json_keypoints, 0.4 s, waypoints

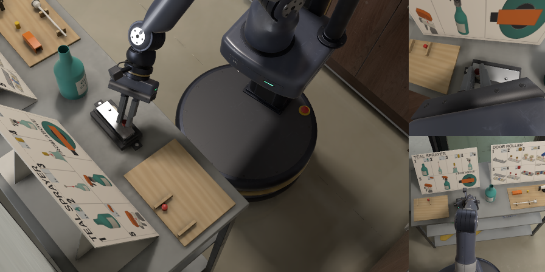R 553 -127 854, 62 16 -77, 25 -97 0, 14. Camera 985 327 1917, -43 -22 -88, -59 81 8
{"arm": {"points": [479.6, -146.0, 946.5, 549.3, -110.6, 853.9, 557.7, -143.6, 853.8]}}

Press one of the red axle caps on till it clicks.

{"arm": {"points": [480.6, -150.0, 939.1, 550.8, -117.7, 846.4, 557.5, -143.0, 846.3]}}
